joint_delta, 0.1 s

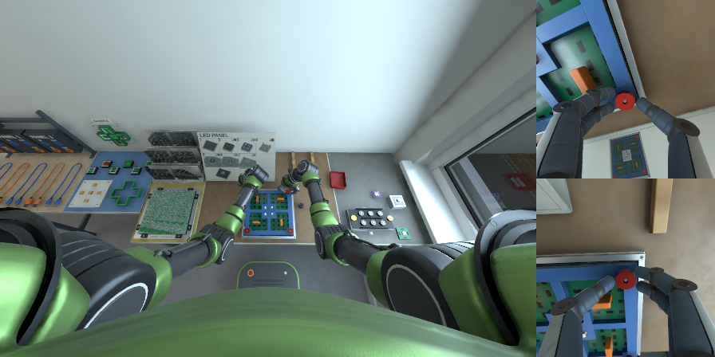R joints -5 14 68 40 -82 86, 540 -114 902, 1 -1 -100, 5 -100 1, 27, tips 0 -23 145, 12 20 146, -12 22 146. L joints -22 15 67 -40 -81 -87, 543 106 903, 0 -1 -100, 43 90 -1, 29, tips 0 23 145, 12 -23 147, -12 -22 146. Torso joints 827. Base. Head 0 60. Camera 101 -1 1815, 50 0 -87, 0 -100 0

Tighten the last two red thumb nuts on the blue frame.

R488582381430308193502t500500500i500502500m500501500 L511582380565312803501t500501500i500500500m500499500 B500500500 E500500
